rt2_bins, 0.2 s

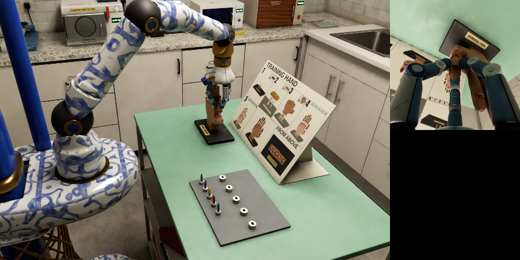R 562 144 157, 0 0 -100, 0 100 0, 14, tips 0 -15 146, 13 8 146, -13 7 146. Base. Camera 133 -892 715, 26 82 -52, 95 -30 1

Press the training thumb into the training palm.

0 129 130 126 128 128 126 255 128 128 128 128 128 128 128 128 128 128 128 128
